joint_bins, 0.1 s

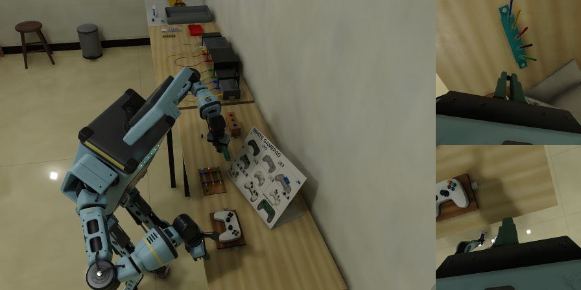R joints 86 51 -60 117 -115 85 29, 512 -215 124, 31 17 -93, 49 -87 0, 0. L joints 64 97 -57 137 -110 79 135, 303 443 78, 2 18 -98, 100 -2 2, 9. Torso joints 406. Base. Camera 834 -958 1364, -28 72 -64, 93 38 2

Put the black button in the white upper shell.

128 128 128 128 128 128 128 0 131 109 133 129 124 145 126 15 128 128 128 128
